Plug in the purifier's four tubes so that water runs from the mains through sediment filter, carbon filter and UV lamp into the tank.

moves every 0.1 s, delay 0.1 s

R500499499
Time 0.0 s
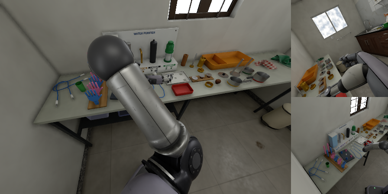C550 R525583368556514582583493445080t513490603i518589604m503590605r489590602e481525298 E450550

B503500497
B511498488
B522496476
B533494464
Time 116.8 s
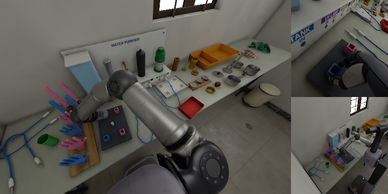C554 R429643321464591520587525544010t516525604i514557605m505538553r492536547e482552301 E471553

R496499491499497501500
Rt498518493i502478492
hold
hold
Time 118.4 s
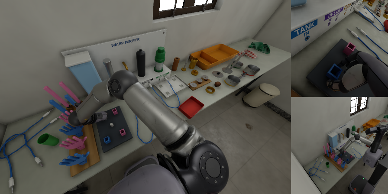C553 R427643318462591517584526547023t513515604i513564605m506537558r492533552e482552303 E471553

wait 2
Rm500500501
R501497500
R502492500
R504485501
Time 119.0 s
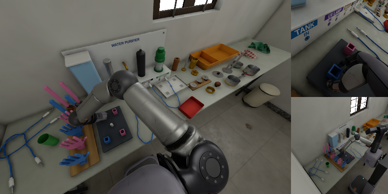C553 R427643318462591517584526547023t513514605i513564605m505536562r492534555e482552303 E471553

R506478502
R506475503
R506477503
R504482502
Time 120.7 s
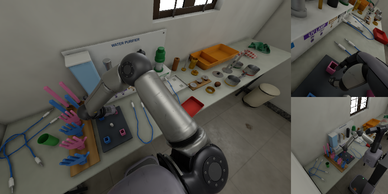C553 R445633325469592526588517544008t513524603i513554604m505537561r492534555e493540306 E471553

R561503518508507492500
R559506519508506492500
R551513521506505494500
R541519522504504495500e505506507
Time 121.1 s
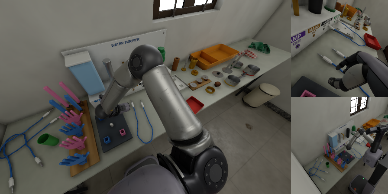C553 R466634332479591536592506538013t512521604i513558605m505537562r492534556e499537308 E471553

R528520519e502510507
R516517514502501498500
R507510507
hold
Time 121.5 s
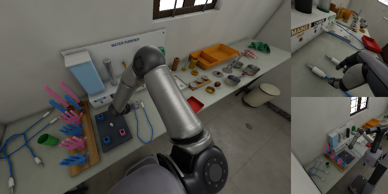C553 R477640338484590540593500535013t512521604i513558605m505537562r492534556e501539310 E471553

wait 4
R499499499
hold
hold
R498503502
R496507506500499500500
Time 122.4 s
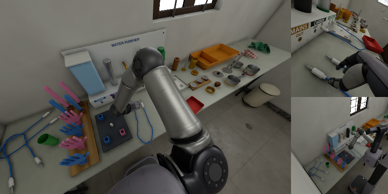C553 R478641339485590541593500535013t512521604i513558605m505537562r492534556e500540311 E471553

R494514510
R493518513499499500500
R494519512
R495517510
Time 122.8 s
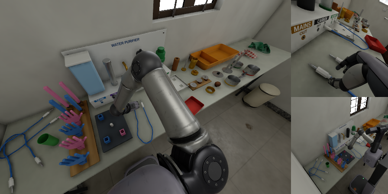C553 R477645342484590540593500536013t512521604i513558605m505537562r492534556e499544312 E471553

R496514507
R497512505
R498508503
hold
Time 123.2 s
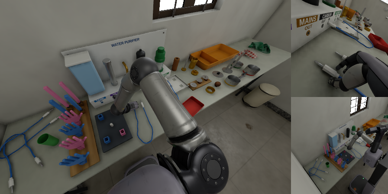C553 R475651345484590540593500536013t512521604i513558605m505537562r492534556e497549313 E471553

hold
hold
R500502500500500500500t500504500i499497500
Rt500505500
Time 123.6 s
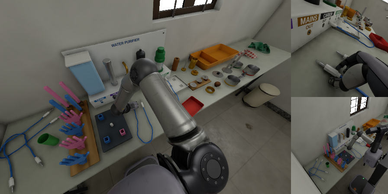C553 R475651346484590540593501537013t512522604i513558605m505537562r492534556e497550314 E471553

Ri500496500
Rt500505500i500495500
Rt500505500
Rt500505500i501495500
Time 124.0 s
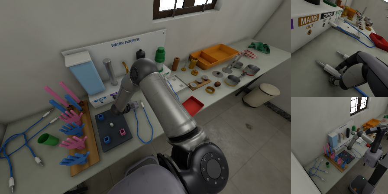C553 R475651346483590540593501537008t513525605i513554605m505537562r492534556e497549314 E471553

Rt500506500i501495500
Rt499502500i500499500
Rt500509497i501492497m500500499r500500499
Rt501517493i503484493m500500497r500500497
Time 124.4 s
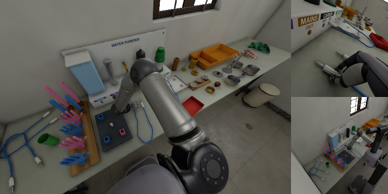C553 R475651346483590540593501537005t513527605i513551606m505537562r492534556e497549314 E471553

R501501500t502522491i504480491
R501496500i503482492m500500497
R502488499i503482492m500500497r500500498
R502476497t501519493i503485494r500500498
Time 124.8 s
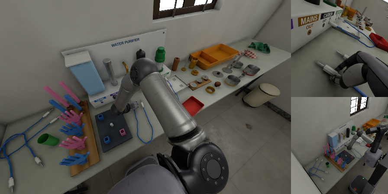C553 R475651346484590540593501537003t513528604i514549605m505537559r492534553e498549313 E471553

R501466495t501512496i500490496m500500497r500500498
R498460493t503509497i497492497r500500498
R492458492499499501500m500500497r500500498
R479459492498498503500r500500498
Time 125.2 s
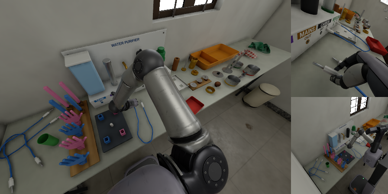C553 R475640344484590540593501537003t512528604i514550605m505537556r492534550e501542312 E471553

R464462490496497505500m500500498r500501498
R453467488495496507500
R447472486494495508500
R444480482493495509500m500501499r500501499
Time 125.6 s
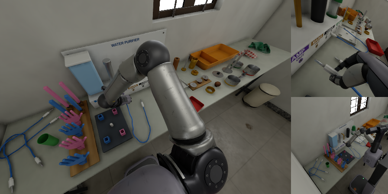C553 R463628341477591535591508540003t513528604i514550605m506537554r492535548e503535309 E471553

R444487479492495509500
R444495476492494509500t502511497i501490497
R447501477493494509500t502510497i501491497r499501499
R455511482495495508500
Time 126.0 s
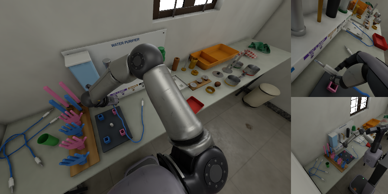C553 R444624334466591525587520544004t513528604i513551605m506538553r492535547e499536307 E471553

R466520490496497506500
R477528497
R484531502
R488532505
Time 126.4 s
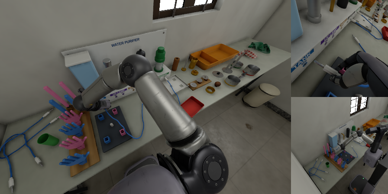C553 R433631331460589520584528546003t513528604i513551605m506538553r491536547e492543307 E471553

R490531505
R491528504
R493522503
R496514502
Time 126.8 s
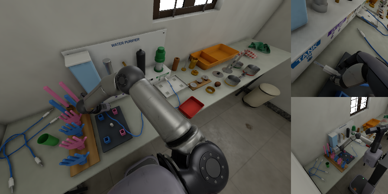C553 R429641333460589520584528546003t513528604i513551605m506538553r491536547e487552307 E471553

hold
hold
hold
hold
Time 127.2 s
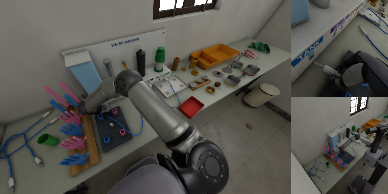C553 R428644333459589520584528546003t513528604i513551605m506538553r491536547e486555307 E471553

hold
hold
R501499499
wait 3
R499499501502505501500
R498500502503508502500
R498500503503508502500
R497500504
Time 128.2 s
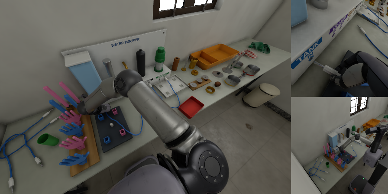C553 R428644334459589523586528543003t513528604i513551605m506538553r491536547e485555306 E471553

R497499505501502500500
R497499505
R497499505
R498499504
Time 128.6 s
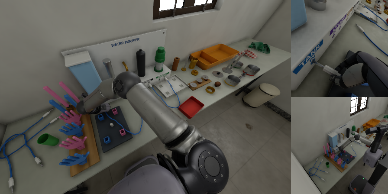C553 R427644336460588526587528540003t513528604i513551605m506538553r491536547e484556306 E471553

hold
hold
R500500500
hold
